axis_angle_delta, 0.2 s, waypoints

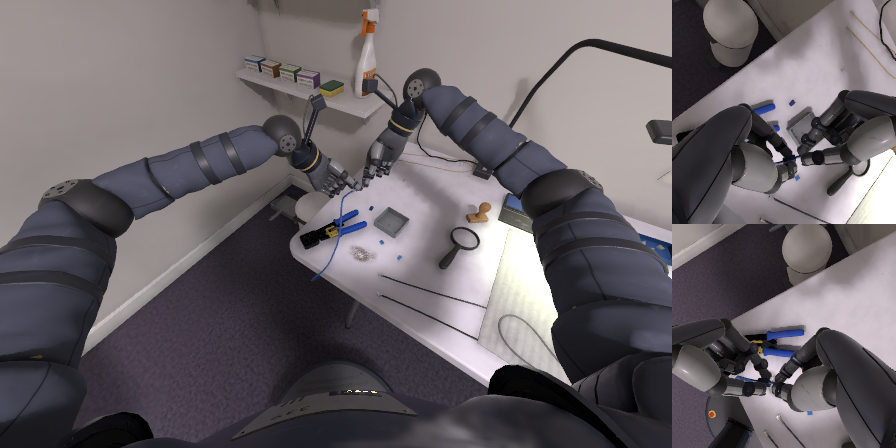R 550 -127 942, -66 42 -63, 71 6 -70, 0, tips 15 41 124, 16 53 125, 6 45 63, -10 43 56, -22 42 51. L 540 -99 936, -31 -83 -47, -69 -14 71, 0, tips 15 -37 124, 16 -56 125, 6 -44 71, -10 -40 63, -21 -40 57. Base. Head -6 52. Camera 125 -8 1319, 62 -6 -78, -10 -100 0

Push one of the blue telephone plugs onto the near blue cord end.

right position: 0.0 0.0 0.0; gripper: 0.1; thumb: 0.2 1.2 -0.4; index: 0.2 -1.2 -0.4; middle: 0.0 0.0 0.0; ring: 0.0 0.0 0.0; little: 0.0 -0.1 0.1
left position: -0.2 0.7 -0.1; gripper: 0.1; thumb: 0.0 -0.2 -0.1; index: 0.0 0.2 -0.1; middle: 0.0 0.0 0.0; ring: 0.0 0.0 0.1; little: 0.1 0.0 0.0
base: 0.0 0.0 0.0
